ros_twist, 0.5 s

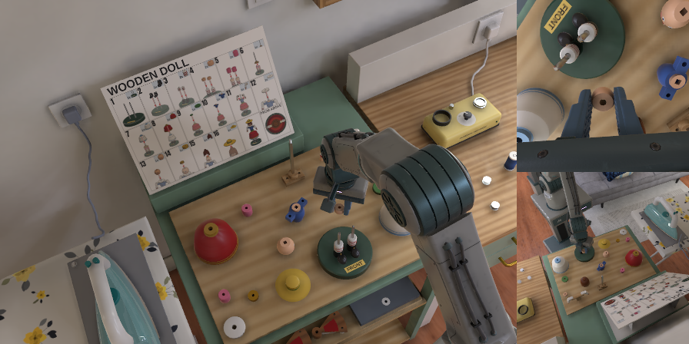R 510 -82 143, -1 0 -100, 82 57 0, 23. Camera 71 355 1201, 50 -28 -82, -60 -79 -10

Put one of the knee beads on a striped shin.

twist: {linear: {x: -0.073, y: 0.011, z: 0.043}, angular: {x: 0.00, y: 0.00, z: 0.07}}
gripper: {position: 0.018}
